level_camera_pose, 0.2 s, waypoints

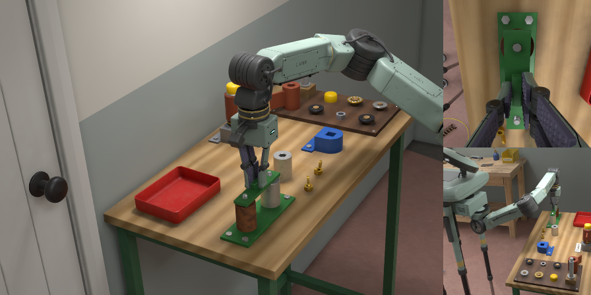R 24 763 1283, 0 100 0, -84 0 54, 12. Base. Camera 867, -3 47 88, 100 7 0
R506691571500600500416500554012 B500500500

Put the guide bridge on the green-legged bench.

R506688571500600500416500554000
